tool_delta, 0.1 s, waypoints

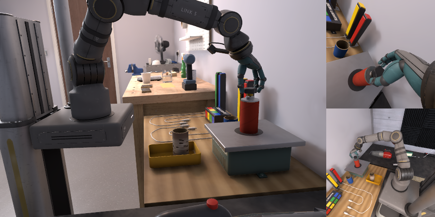R 259 126 707, -2 100 -2, 90 3 44, 46, tips 13 10 104, 17 68 105, 3 69 106. Base. Camera 365, -1 24 97, 100 5 0

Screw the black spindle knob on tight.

R496498496497500434492t500506500i500494500m500494500 B500499500
